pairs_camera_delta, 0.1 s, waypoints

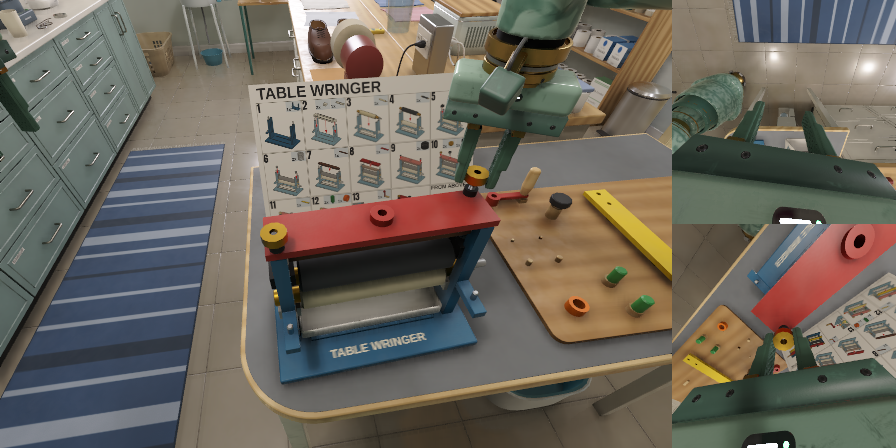R 172 -61 398, 0 70 72, -95 -23 22, 25. L -414 -113 410, -1 71 71, 7 -71 70, 54. Base. Head 7 45. Camera 499, 0 -70 -71

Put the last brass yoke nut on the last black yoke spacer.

R: position x=+0 y=+1 z=+1 rotation rx=-0.5 ry=+0.6 rz=-0.4 grip=-10 | L: position x=+0 y=+0 z=-1 rotation rx=+0.0 ry=-0.1 rz=+0.2 | base forward=+0 left=+0 turn_left=+0.0 | head pan=+0.8 tilt=+0.2
